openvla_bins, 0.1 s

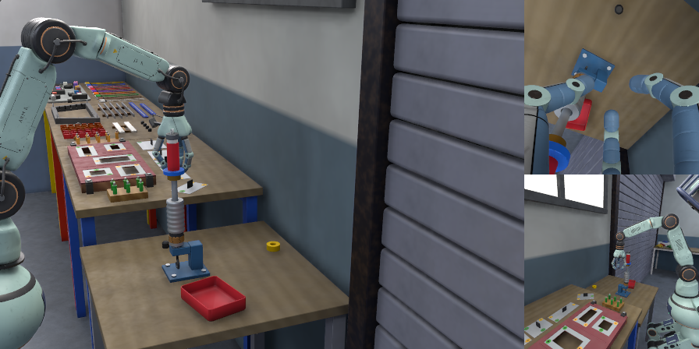R -246 -24 1687, 0 95 30, 93 -11 35, 43, tips 0 -29 147, 26 15 146, -25 14 146. Base. Camera 753, 0 -96 -29

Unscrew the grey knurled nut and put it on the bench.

132 113 116 129 139 132 77 128 128 128 128 128 128 128 128 128 128 128 128
